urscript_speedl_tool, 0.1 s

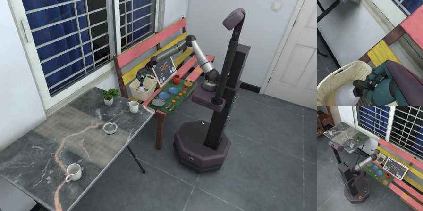R -93 1081 1744, 0 100 0, -100 0 5, 8, tips 16 32 124, 24 55 126, 4 55 124, -12 54 121, -27 54 109. Base. Camera 1771, 4 62 79, 100 -7 0

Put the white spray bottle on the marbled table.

speedl(in_tool([0.005, -0.004, -0.195, 0.01, 0.00, -0.34]), a=5)
rq_move(255)
set_thumb([0.000, 0.000, 0.000])
set_index([0.000, 0.000, 0.000])
set_middle([0.000, 0.000, 0.000])
set_ring([0.000, 0.000, 0.000])
set_little([0.007, -0.014, -0.003])
set_base([0.000, 0.000, 0.00])
